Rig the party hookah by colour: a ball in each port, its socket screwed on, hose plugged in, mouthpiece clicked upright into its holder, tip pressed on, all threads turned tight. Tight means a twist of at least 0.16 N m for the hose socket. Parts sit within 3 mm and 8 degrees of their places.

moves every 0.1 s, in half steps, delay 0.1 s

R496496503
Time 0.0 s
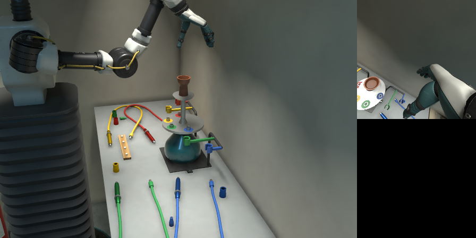C526 R515585583500600500597500525096t515488623i521606624m504606625r487607622l472604602e446600573

Rm500498500
Ri498500500m500481499r500489501l500498501
Ri496500500m500456485r500458494l502476507
Ri495500500m502444462r502436467l506446496
Rm502457456r503447447l507438468
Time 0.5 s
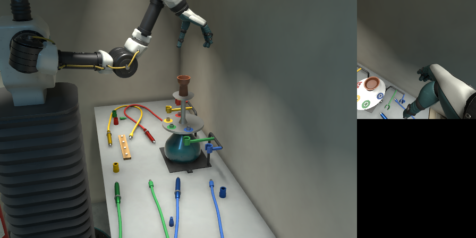C526 R515584583500600500597500525087t515488623i518605624m504574619r487580621l473591608e446600573

Ri498500500m502480467r502475452l504460454
Rm501495486
Rm500498493l501500485
Rt500501500i499499500m500500495r500500498l501500494
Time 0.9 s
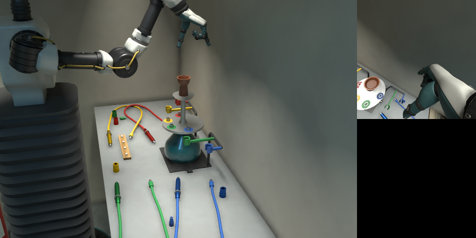C526 R515584583500600500597500525072t515488623i516605624m506543579r490540568l478539564e446600573

Rt500511501i499489501l501500496
R497496501t500512501
Rt500514499i500485496
Rt500512494i500487489
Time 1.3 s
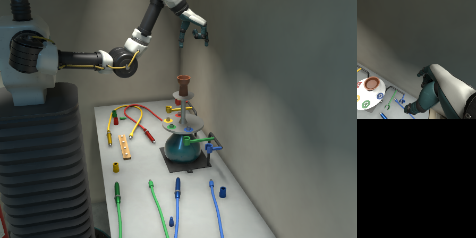C526 R515584583500600500597500525056t515498624i515595625m506543574r490540567l479539560e446600573

R496496503t500513486i501486483
Rt500511484i501489486
Rt501510488i502490493
Rt501513494i501490498
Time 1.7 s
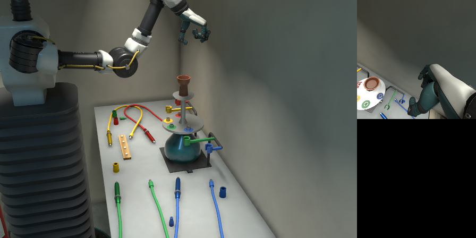C526 R515584583500600500597500525031t516514610i516577608m506543574r490540567l479539560e446599573

Rt501510498i500495500
Rt501504499i501495500 B500505507
Ri500497500 B501514519
Rt500499500 B501524534
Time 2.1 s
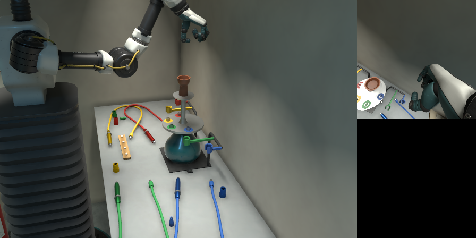C526 R515584585500600500597500526017t517524606i517569608m506543574r490540567l479539560e446599574

Rt500501500i500498500 B501533548
Rt500504500 B501541559
Rt500502499i500498499r500500499 B501548568
Rt500506498i501494497m500500498r500500498l500500498 B501551572
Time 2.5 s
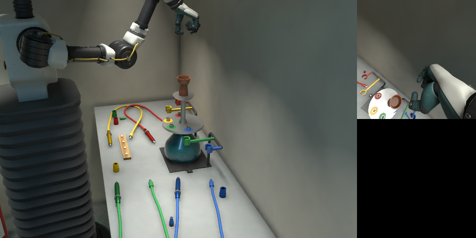C526 R508584624500600500591500540015t517525606i517567608m506543574r490540567l479539560e442599599

Rt500501500i500498500m500500501r500500499l501500500 B501551574
Rt501504499i501496499m500500499r500501498l500500499 B500549571
Rt500499501i499503502m500500501r500500501l500500501 B500546566
B500540557
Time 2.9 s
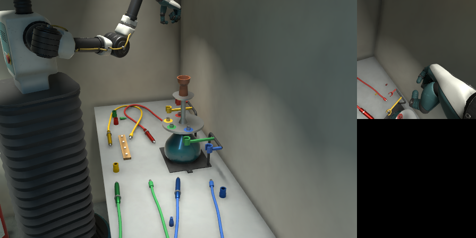C526 R488584675500600500581500559009t517529605i518563607m506543573r490540565l479539559e430600636

B501532547
B501523533
B501512518
hold
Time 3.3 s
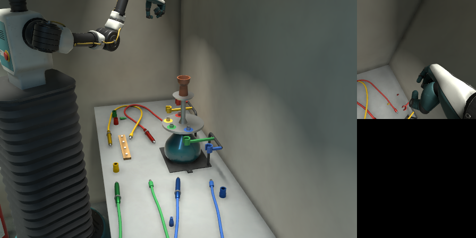C526 R471584703501600500573500569012t517527606i517566608m506543574r490540566l478539560e418600659

hold
hold
hold
hold
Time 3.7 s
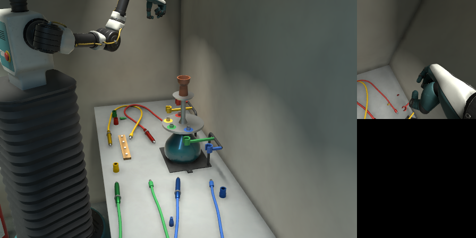C526 R472584701500600500573500569012t517527606i517566608m506543574r490540566l478539560e417600660

hold
R495502502
R499514497e504518497
R500530496e503532499
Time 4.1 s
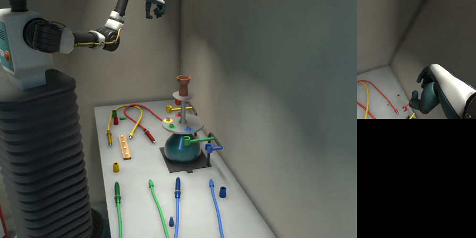C526 R471585703500600500573500569012t517527606i517566608m506543574r490540566l478539560e417600660

R499538497e502540501
R497526501e504530502
hold
hold
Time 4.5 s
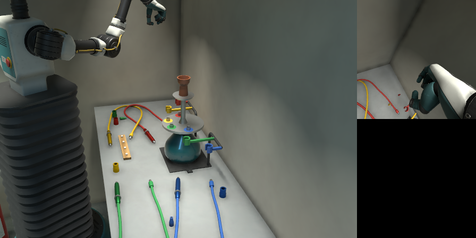C526 R472593702500600500573500569012t517527606i517566608m506543574r490540566l478539560e417607660

hold
hold
hold
hold
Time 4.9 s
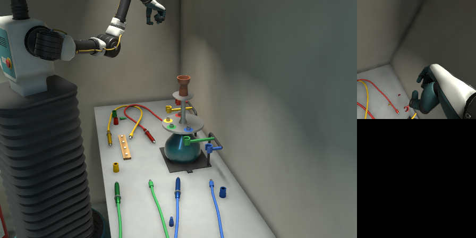C526 R472592702500600500573500569012t517527606i517566608m506543574r490540566l478539560e417607660

R498500499
R501506498
R506514497503500499500
R512524495
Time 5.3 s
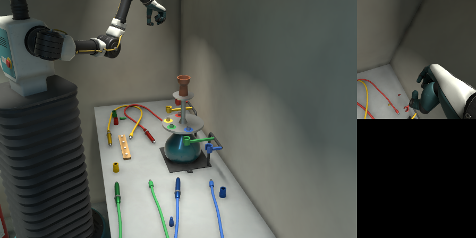C526 R472593702500600500573500569012t517527606i517566608m506543574r490540566l478539560e417608660

R518534491503502499500
R524542488504502500500
R528550485505500498500
R530558482505500498500
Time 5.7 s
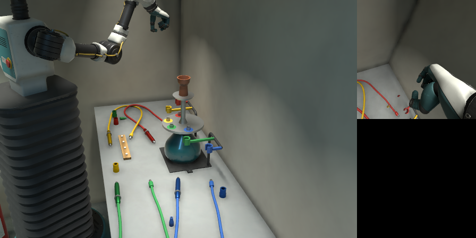C526 R477601700500600503573498568012t517527606i517566608m506543574r490540566l478539560e419614657

R530566477507502499500
R530572473508502497500
R530578468506502497500
R528580463506500497500
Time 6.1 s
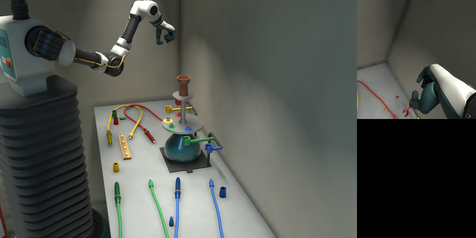C526 R485616695502600508574493567012t517527606i517566608m506543574r490540566l478539560e421626649

R525584456507500495500
R520586452506500492500
R515584449506500492500
R508582446505498494500
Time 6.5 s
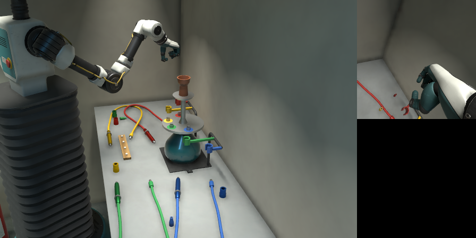C526 R491635686506599513573487567012t517527606i517566608m506543574r490540566l478539560e421641636

R501580442505496494500
R494574441505494491500
R486570441505494491500
R477566443504492493500
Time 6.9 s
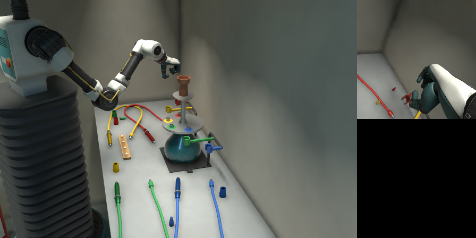C526 R491652674511598517570481569012t517527606i517566608m506543574r490540566l478539560e418655616

R469560446504490493500
R463552449504488493500
R455548452505486496500
R449542456504484497500
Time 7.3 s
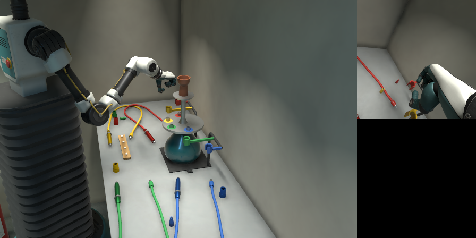C526 R485665663514597520564475573012t517527606i517566608m506543574r490540566l478539560e411663594

R442536459503484499500
R440530464504484500500
R437526470504484502500
R433524472503482504500
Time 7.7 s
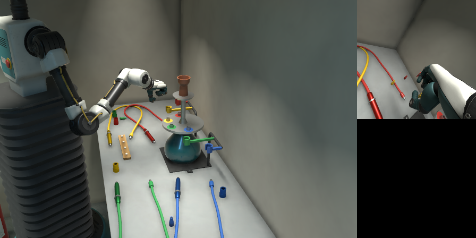C526 R473672654513596525555472579012t517527606i517566608m506543574r490540566l478539560e404664573

R432520479504482505500
R433516481506484505500
R437512483505486507500
R440508485503486508500
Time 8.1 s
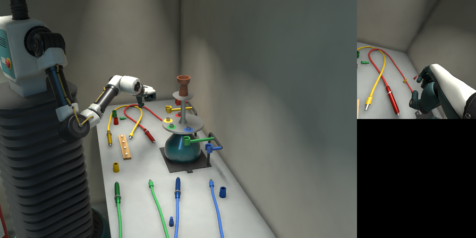C526 R459677649507595529546471584012t517527606i517566608m506543574r490540566l478539560e399660556

R445506489503486508500
R450504492503488506500
R456504493503490506500
R464502495502492505500
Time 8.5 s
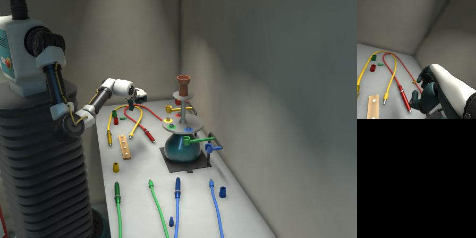C526 R448678646499595532539471587012t517527606i517566608m506543574r490540566l478539560e396654545

R472500497500494504500
R479500501501496503500
R487500503501498503500
hold
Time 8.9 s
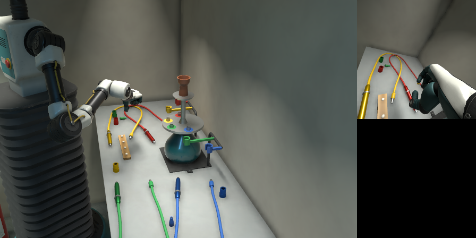C526 R442679645495595532536471589012t517527606i517566608m506543574r490540566l478539560e395651541

hold
R501498503
hold
R501504498
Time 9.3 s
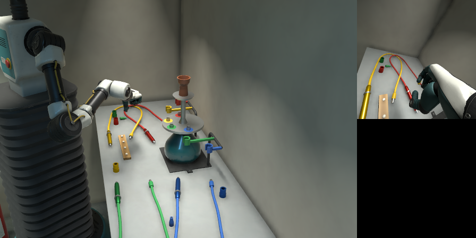C526 R442679645495594532536472589012t517527606i517566608m506543574r490540566l478539560e395651541

R503530486494502499500
R505556469488504498500
R504574453483504498500
R501582442479504496500
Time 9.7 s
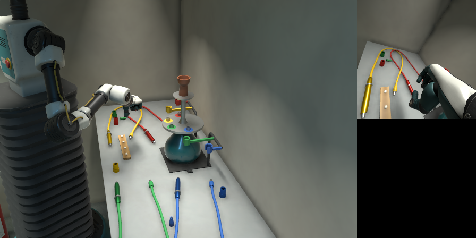C526 R443687640496596527538476589012t517527606i517566608m506543574r490540566l478539560e393651539

R496584437479504496500
R493582436479502496500
R490580432479500498500
R487574433479500498500
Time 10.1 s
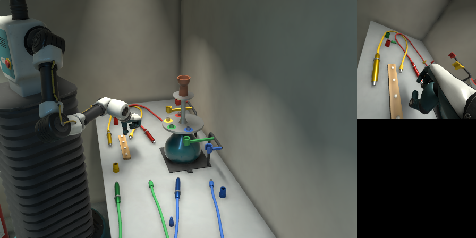C526 R442705626499599513539489591012t517527606i517566608m506543574r490540566l478539560e387649535

R485562438481500497500
R485550450485500499500
R491526473491500500500
R497508492
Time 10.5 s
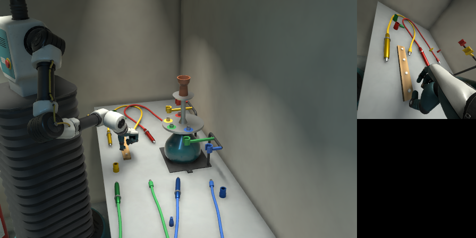C526 R440718613500600501539499592012t517527606i517566608m506543574r490540566l478539560e381647533

hold
hold
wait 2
R500494504
R502494505
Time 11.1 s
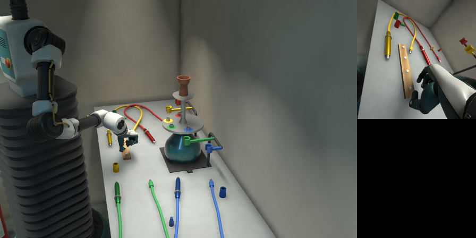C526 R440718612500600500539500592012t517527606i517566608m506543574r490540566l478539560e381647532

hold
hold
hold
B499498502
B496494505
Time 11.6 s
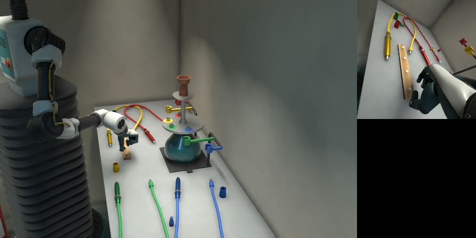C526 R440718613500600500539500592012t517527606i517566608m506543574r490540566l478539560e381647532

B495492508
hold
hold
hold
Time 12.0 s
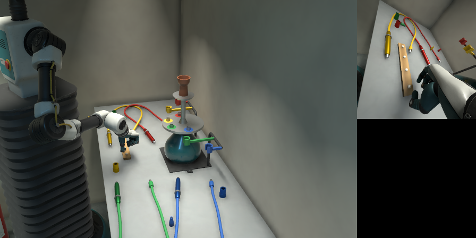C526 R441718611500600501538500593012t517527606i517566608m506543574r490540566l478539560e384647530

hold
hold
hold
hold
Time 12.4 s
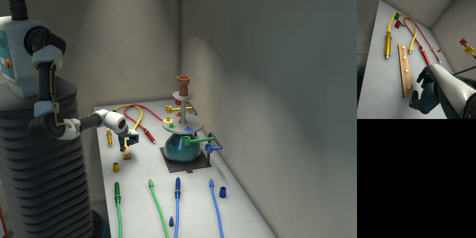C526 R440718612500600500538500593012t517527606i517566608m506543574r490540566l478539560e383647531

R500520504
R497542510
R495548513
R495540509
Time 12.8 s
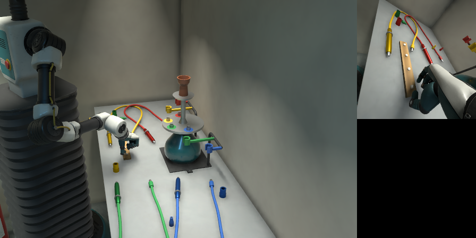C526 R440724612500600500538500593012t517527606i517566608m506543574r490540566l478539560e380651534

R499524506
hold
hold
R500498500
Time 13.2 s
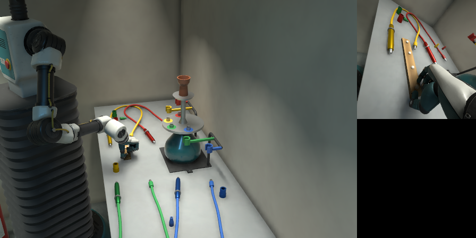C526 R440728613500600500538500593012t517527606i517566607m506543574r490540566l478539560e377655539

Ri500501500
R499500502
R501504503
hold
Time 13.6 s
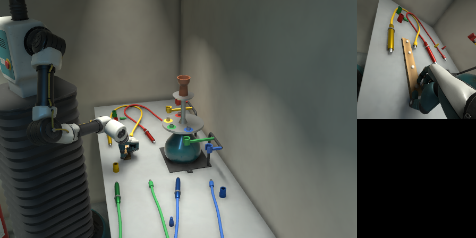C526 R440728613500600500538500593012t517527606i517566607m506543574r490540566l478539560e377654538

hold
Ri499501502
hold
R498500504i499502502
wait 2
Rt500505500i500496501
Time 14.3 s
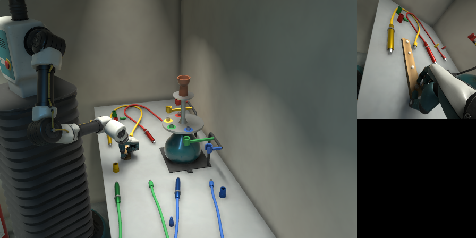C526 R440728613500600500538500593012t517527606i517566607m506543574r490540566l478539560e377655539

hold
hold
Ri501495500
Ri501495500
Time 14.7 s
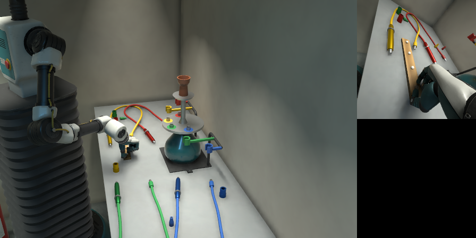C526 R440728613500600501538499593006t517532606i518563608m506543574r490540566l478539560e377655539

Rt500498500
R497500501t500496500i500496500
Ri500496500
Ri500496500
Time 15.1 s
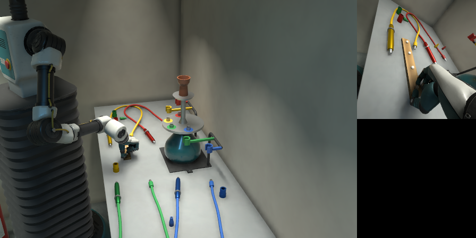C526 R440728613500600500538500593006t517530606i519558607m506543574r490540566l478539560e377655539

Ri500496501
Ri500496500
Ri500496500
Rt500503499i500499499
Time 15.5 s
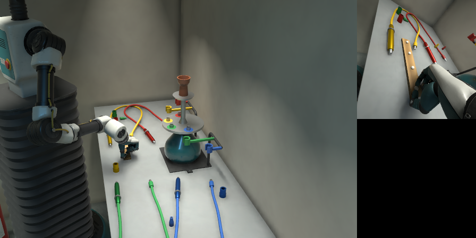C526 R440728613500600500538500593005t517528606i519554608m506543574r490540566l478539560e377655539

Rt501505499i501498499m500500497r500500497l501500497
hold
Ri501497499m500500497r500500497
Rm500500497r500500497l501500497
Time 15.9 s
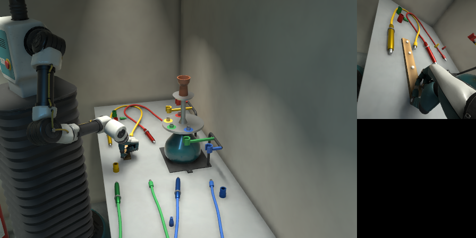C526 R440728613500600500538500593002t518532606i520554607m506543571r490540563l479539557e377655539

Rm500500497r500500497
Rm500500497
R499494502t500504498i500494497m500500497r500501497l500501498
R499480502t500506497i500492496m500500497
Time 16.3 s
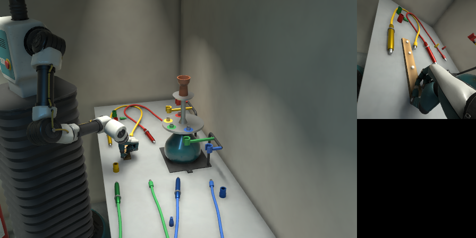C526 R440728613500600500538500593002t518532606i520554607m506543568r490539561l479539555e377655539

R503458504498498499500i501492496m500500497l500501498
R507436504497498496500t500506497i502490495m500501498r500501498l500501498
R523424503495498493500i502491495m500501498
R546422503491496486500
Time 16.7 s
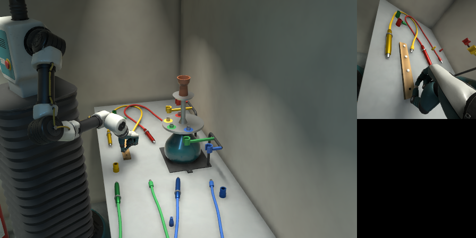C526 R441718613501600499537500593000t518534607i519554608m506544564r490541558l479541552e380651534

R561422504490496481500m500501499r500501499l500501499
R563422508489496478500t500504497i501492496m500501499
R560420511487496477500t500501498i500494497
R557418511488498476500m500500501r499501500
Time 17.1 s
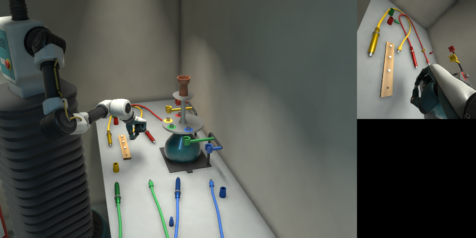C526 R454702613515599492534503594001t517534607i520554609m506545563r490542557l478542551e394642529

R553414514490500475500l500500501
R549412514490500475500
R551414515491500473500
R557422516492500471500
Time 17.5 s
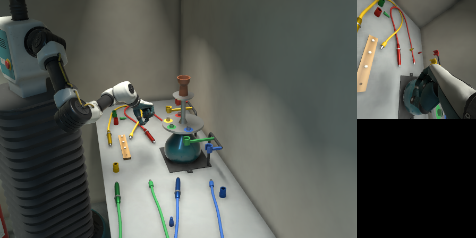C526 R465684615532593485534503594002t517533606i519554609m506545564r490542557l478542552e409632527

R571438512493502469500i501493496
R583460505493504469500
R585484501493504474500t500502499
R575502503492502480500t500503498i502492495m500500499r500501499l501500499
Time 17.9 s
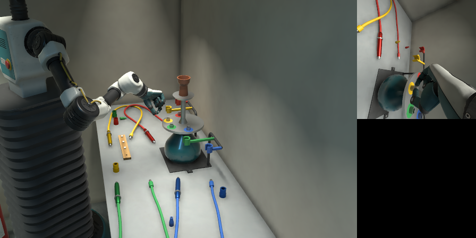C526 R482673616551584480537500593002t517533606i519554608m506545564r490542557l478542552e415632531

R552508504494500486500t500504498
R523506503t500505497i502491495
R505500503t500504497
Rt500501498i500494496
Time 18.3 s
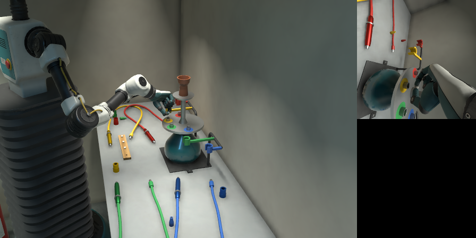C526 R492674616557579477537500593001t517533607i520554608m506545563r490543556l478542551e412644540

Ri499494497m500500501l500500501
Rt500501499i500494497r500499501
Rm500500502l500499501
R495498504
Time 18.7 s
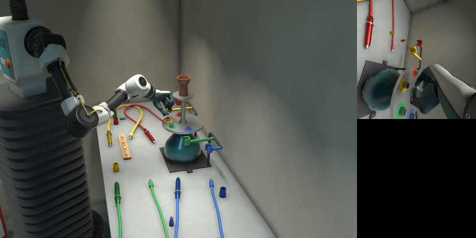C526 R491674616557579477537500593002t517533607i519554609m506545564r490543557l478542552e412645540

hold
hold
hold
R498512504
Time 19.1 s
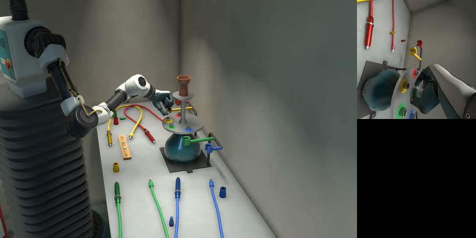C526 R491674616557579477537500593002t517533607i519554609m506545565r490542557l478541552e411645540

R498524504
R498526504
R500520504
hold
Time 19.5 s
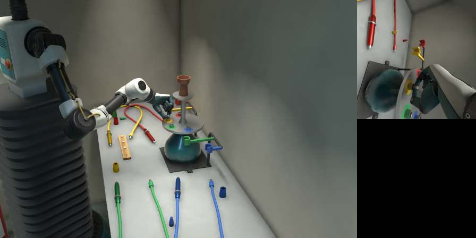C526 R491678616557579477537500593002t517532607i519554609m506545565r490542557l478541552e408649542

Rt500502498
Rt500503498i501494497
Rt500504497i501493496m500500499r500501499
Rt500503498i500495497
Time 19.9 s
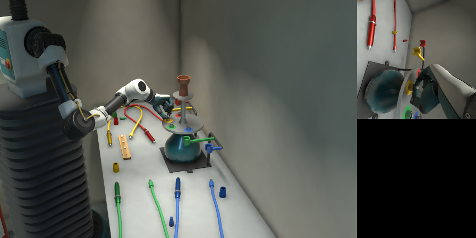C526 R491678617558579478537500593002t517533607i519554608m506545565r490542557l478541552e407650543

Rt500501499i500498499r500500499
R500502500t500498500i500501500m500500501r500499500
Rt500496501i500503500m500500501
R496500503t500494501i500505500
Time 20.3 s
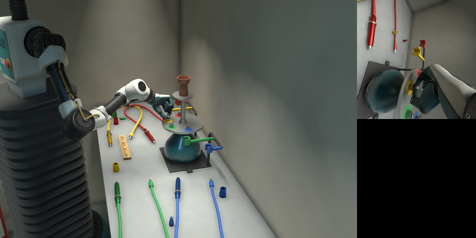C526 R491679617557579478537500593003t517532607i519555608m506545564r490542557l478541552e407650543

R478486509501502503500t500490500i499514500m500500502r500499504l500499503
R456478516501500507500t500493499i498515500m500500506
R437504517505498516500t500500499i498509500m500500506
R426544516509498527500t500504499i499501500m500500506r500500502l501498503
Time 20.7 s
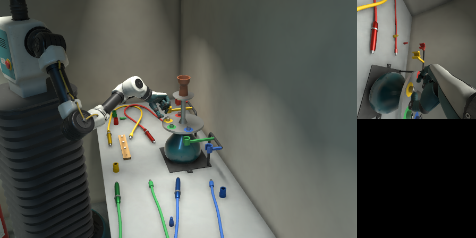C526 R485677618555581478537500593019t517523607i518568608m506544568r490541560l478540555e406650543

R420566515510500532500i500497500m500499504r500500502l501498503
R418566514512500533500m500499503l501499503
R419568512512498533500r500500502
R422570512510498532500r500500502
